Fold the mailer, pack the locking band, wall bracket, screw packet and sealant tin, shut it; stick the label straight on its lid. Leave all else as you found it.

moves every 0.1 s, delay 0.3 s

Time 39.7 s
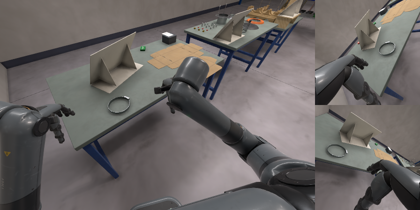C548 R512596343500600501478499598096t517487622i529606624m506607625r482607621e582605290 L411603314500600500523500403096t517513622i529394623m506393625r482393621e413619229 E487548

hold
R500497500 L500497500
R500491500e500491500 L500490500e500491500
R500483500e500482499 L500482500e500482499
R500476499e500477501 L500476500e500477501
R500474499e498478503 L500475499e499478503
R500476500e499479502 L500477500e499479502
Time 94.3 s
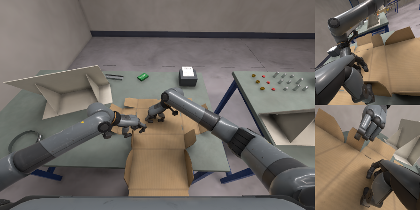C552 R496665347501599487400501500015t518524605i526566607m506544571r487540562e573602288 L475649320510598484415500447022t517480608i526428609m506456575r487460567e388596253 E500552

Rt498497503i500505502 L515528502498485504500
Ri500504502 L504500501498491503500t500499499
L494468501
Rt498497503i500503502 L488454502
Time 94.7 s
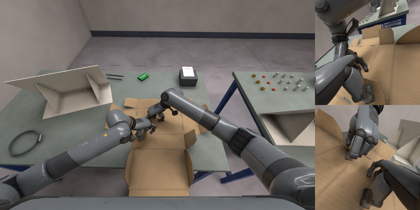C552 R496665347501599487400501500021t518521607i526572608m506544575r487540566e573602288 L486659321508598482432493427022t518480608i526428609m506456575r487460567e400608251 E500552

L487456501500500500500
L491473501t500501501
Ri500502502
Rt498497503
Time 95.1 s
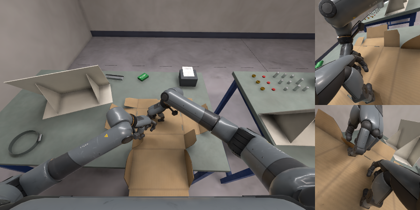C552 R496665347501599487400501500022t518521607i526573608m506544575r487540566e573602288 L484646321508598482436491424021t518479607i526428609m506456575r487460567e396604253 E500552

hold
Ri500502502
hold
Ri500501502 L500501502
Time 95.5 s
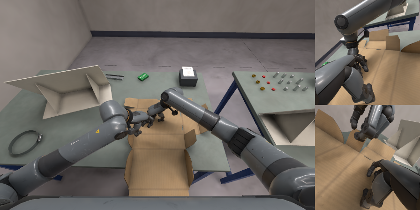C552 R496665347500599487400500500022t518520608i526573609m506544575r487540566e573602288 L482641321508598482436491424021t518479608i526428609m506456575r487460567e395604253 E500552

L500501503
hold
hold
hold
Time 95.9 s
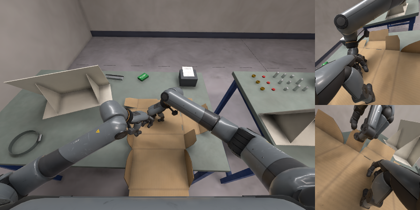C552 R495665347500599487400500500022t517520608i526573609m506544575r487540566e573602288 L482642321508598482436491424021t518480608i526428609m506456575r487460567e395604254 E500552

Ri500501501 L487500517503503500500
L474499533506506500500
Rt498498502 L468500539507507499500
L468502538508508499500
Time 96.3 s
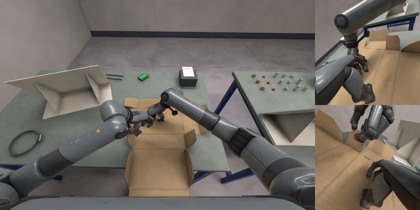C552 R495665347500599487400500500022t517520608i526573610m506544575r487540566e573602288 L480641324507598484435492425021t518480608i526428609m506456575r487460567e394602254 E500552

Rt497498501i500501500 L471503539509508500500
L474505541509508500500
L476507542509508499500
L476509543509508499500
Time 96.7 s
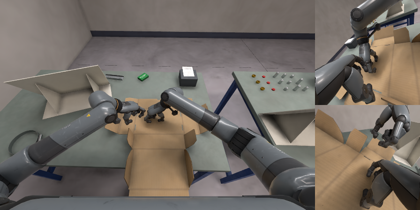C552 R496665347500599487400500500022t517520608i526573609m506544575r487540566e573602288 L467642341507600495426501433021t518480608i526428609m506456575r487460567e390596258 E500552

Rt498498502 L477511542509508500500
L478513542509508500500
Ri500500501 L479515541509508499500
L478516540509508499500
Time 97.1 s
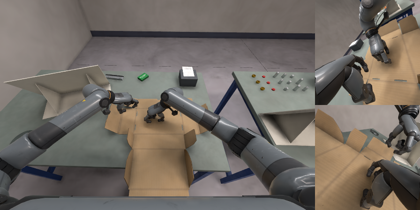C552 R496665347500599487400500500022t517520607i526573609m506544575r487540566e573602288 L456645360508599508418511444021t518480608i526428609m506456575r487460567e391593266 E500552

L479518538508508500500
L481521535507507500500
Rt498499502 L491525522505504500500
L502526507502501501500
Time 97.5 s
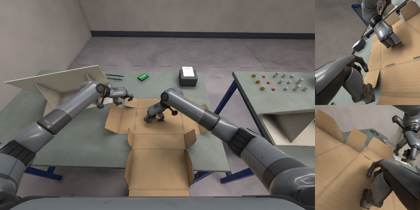C552 R496665347500599487400500500022t517520607i526572609m506544575r487540566e573602288 L446652377511598519412518456021t518480608i526428609m506456575r487460567e398593276 E500552

L512517500
L518505500
Ri500500501 L517489501
L516477501500499500500
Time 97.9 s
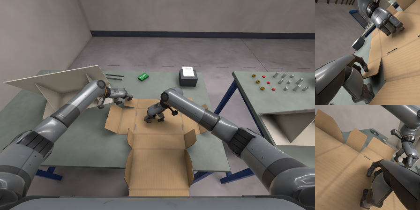C552 R496665347500599487400500500022t517520607i526572609m506544575r487540566e573602288 L446661382511597522410520460021t518480608i526428609m506456575r487460567e405596281 E500552

L525470502500496499500
L538472502500493499500
Rt498500501i500500501 L547482503500489499500
L551495503499486498500
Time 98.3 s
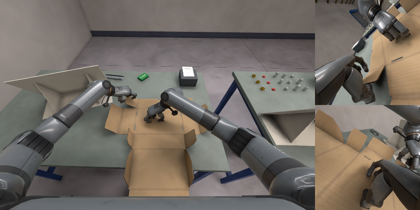C552 R496665347500599487400500500022t517520608i526572609m506544575r487540566e573602288 L455652382511597523412520458022t518480608i526428609m506456575r487460567e404595280 E500552

L551510504500484497500t499499499
L546523504501483497500
L535533503500484497500
L523532502500487497500
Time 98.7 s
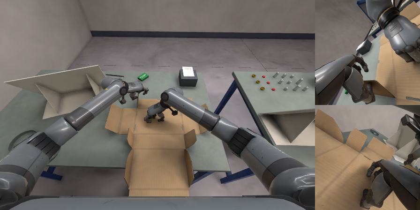C552 R495665347500599487400500500022t517520607i526572609m506544575r487540566e573602288 L476649384509597524422522441022t517480608i526428609m506456575r487460567e412601281 E500552

Rt498500501 L508504502501492499500
Ri500499501 L495470501t501500500
Rt498501501 L488454501500499500500
L487456501
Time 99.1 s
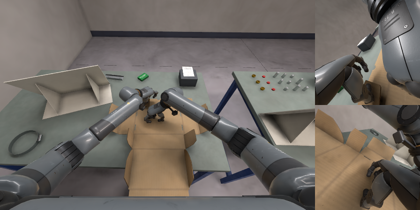C552 R495665347500599487400500500022t517520607i526573609m506544575r487540566e572602288 L487657384508596526435525428021t516479607i526428609m506456575r487460567e424609278 E500552

L491473502
hold
hold
hold
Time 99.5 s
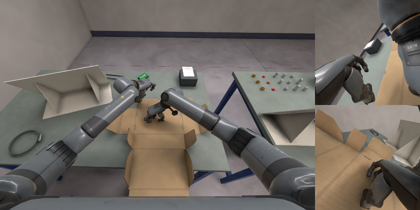C552 R496665347500599487400500500022t517520607i526572609m506544575r487540566e573602288 L483639384508596527436526427021t517479607i526428609m506456575r487460567e418606279 E500552

hold
hold
hold
hold
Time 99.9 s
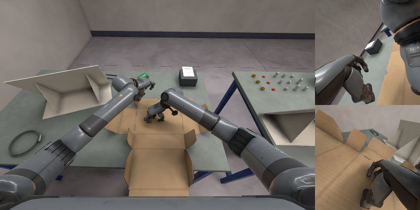C552 R495665347500599487400500500022t517520607i526572609m506544575r487540566e573602288 L482639384508596526436525427021t517479607i526428609m506456575r487460567e418606279 E500552

R506494499t499502500
R511481499 L501501500499501500500
R516473495500502501500t501500500 L506503491497507501500
R522473488500503501500t501499500i500500499 L511505481496513502500
